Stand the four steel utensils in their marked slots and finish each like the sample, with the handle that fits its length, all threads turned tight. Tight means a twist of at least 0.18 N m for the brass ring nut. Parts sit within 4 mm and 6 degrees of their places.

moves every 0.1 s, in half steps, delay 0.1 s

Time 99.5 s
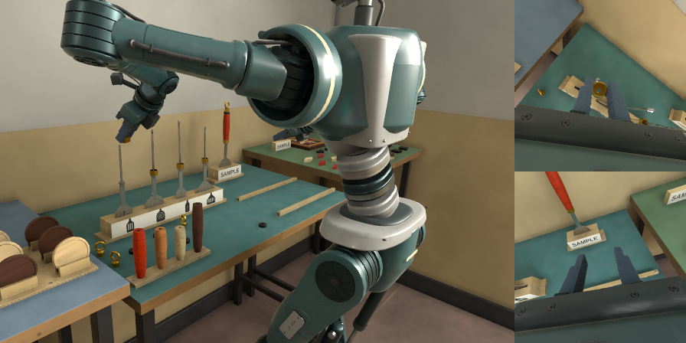C518 R522576601439548563572500570042e627529574 L414560494444575535534482592022e438499403

L491502504
L489502505
L489502505
L490502502
L490504502
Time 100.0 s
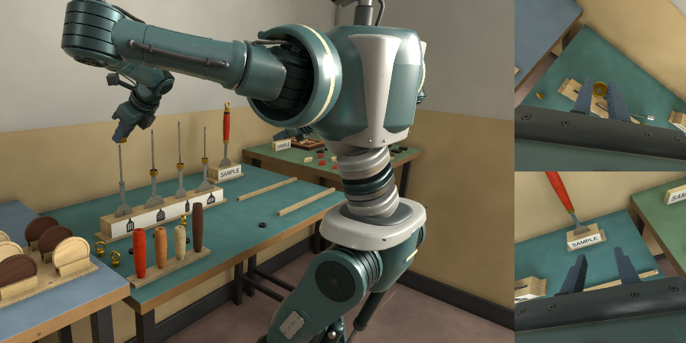C518 R522576601439548563572500570042e627529574 L411561496444575535534482592022e438499404

L491504504
L493506503
L495508502
L496510502
L498510501
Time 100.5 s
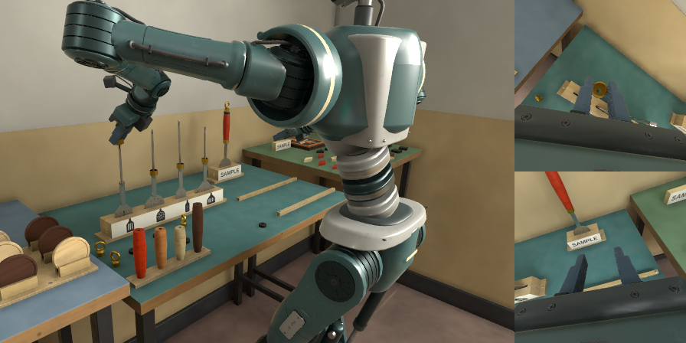C518 R522576601439548563572500570042e627529574 L409563496444575535534482592022e437499405

L499510498
L498510496
L498510496
L499512498
L500512500
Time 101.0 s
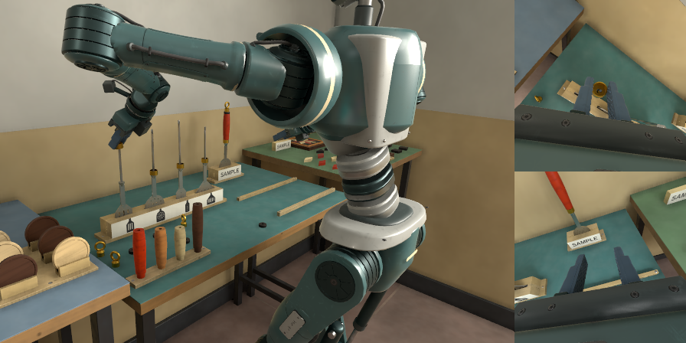C518 R522576601439548563572500570042e627529574 L409565496444575535534482592022e437501405

L500512500
L500510500
hold
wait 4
L500498500
hold
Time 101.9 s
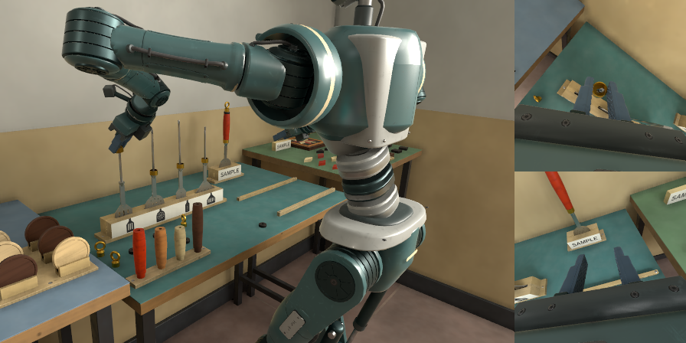C518 R522576601439548563572500570042e627529574 L409568496444575535534482592022e437502406

L500498500
hold
hold
L501518502494500505500
L502538504486500513500
L502548504483500516500
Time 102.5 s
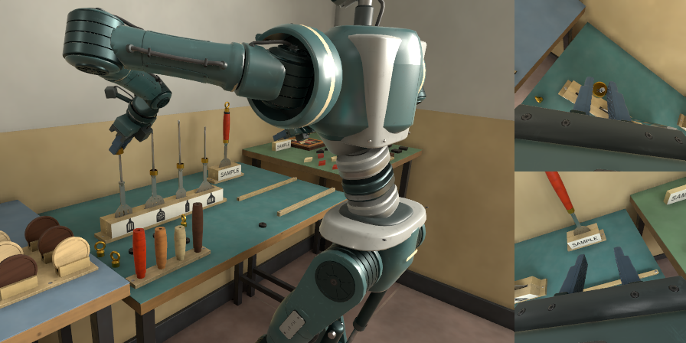C518 R522576601439548563572500570042e627529574 L409570496442574533535486593022e436502407

L503552503483500516500
L503558501490500511500e493538534
L502562499495500504500
L500552500
L501536502
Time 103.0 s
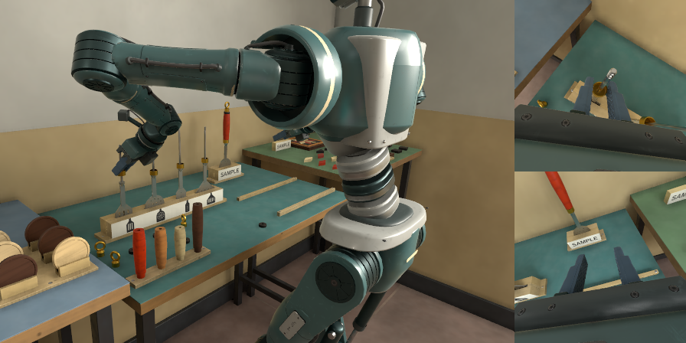C518 R522576601439548563572500570042e627529574 L409585496435571525535500594022e434509417

L502520499
hold
L500500500
hold
L500500500500500500520
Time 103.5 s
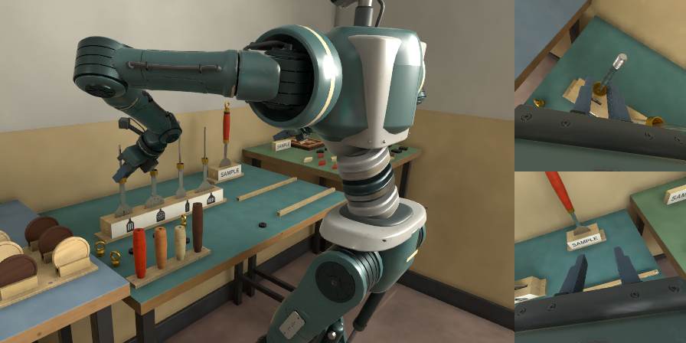C518 R522576601439548563572500570042e627529574 L409589496435571525535499594022e434512419

L500500500
hold
hold
L504498498
L520490491499498498500
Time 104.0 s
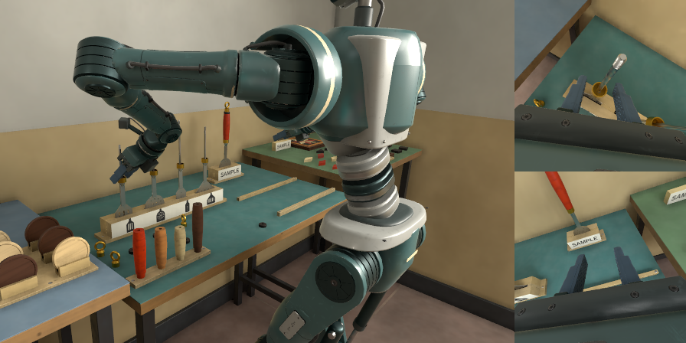C518 R522576601439548563572500570042e627529574 L409589496435571525535499594042e434512419

L540480482497496493500
L563474470494490481500
L581476460489482470500
L591480453488478464500e502476486
L594484451489478461500e503476488
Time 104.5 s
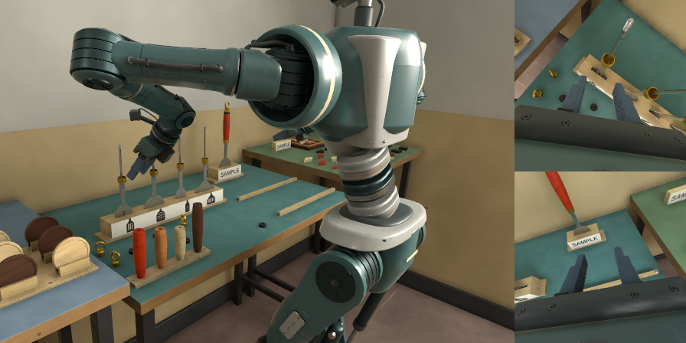C518 R522576601439548563572500570042e627529574 L425583489445582515526499597042e434508415

L595488449491478460500
L597492448493476459500
L599500447493476459500
L597510448495478459500
L593524452497478460500
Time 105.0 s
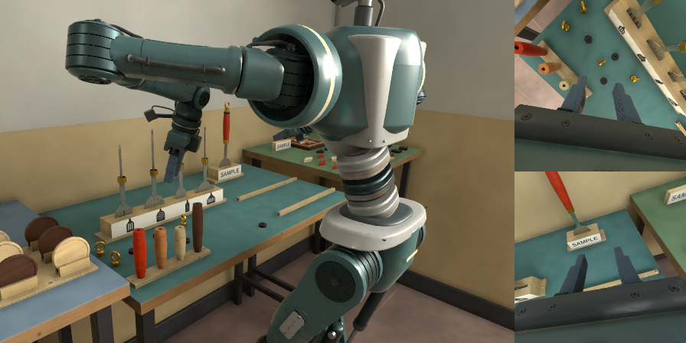C518 R522576601439548563572500570042e627529574 L451581476477597501505500600042e435506410

L582536457499480463500
L553542472499488474500
L525538487499494487500e500516496
L507524497e498504505
hold
